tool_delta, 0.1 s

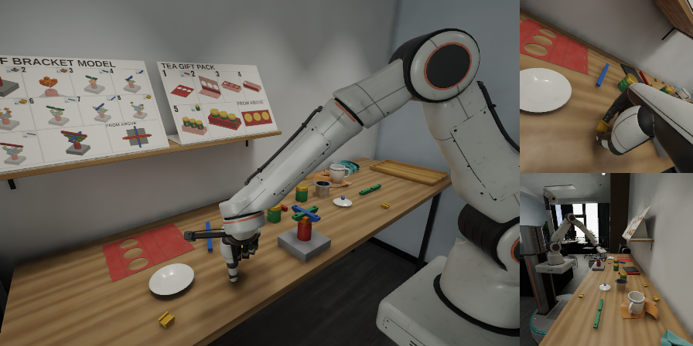R -80 509 592, -1 100 0, -15 -1 99, 10, tips 21 45 177, 22 89 178, 9 62 105, -14 57 93, -30 55 84. Base. Camera 536, 0 34 94, 100 1 0

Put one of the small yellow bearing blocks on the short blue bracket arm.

R500500482500500500490t501511496i502489496m500500495r500500497l501501496 B500500500
